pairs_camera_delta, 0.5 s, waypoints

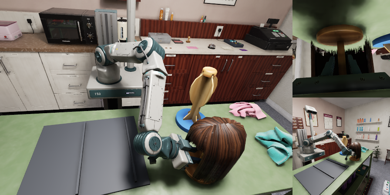R 188 217 550, 82 34 45, -18 -60 78, 35. Base. Camera 1389, 8 -79 -60

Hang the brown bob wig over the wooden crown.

position x=+1 y=+0 z=+0 rotation rx=+0.2 ry=-0.2 rz=+0.3 grip=+75 | base forward=+0 left=+0 turn_left=+0.0
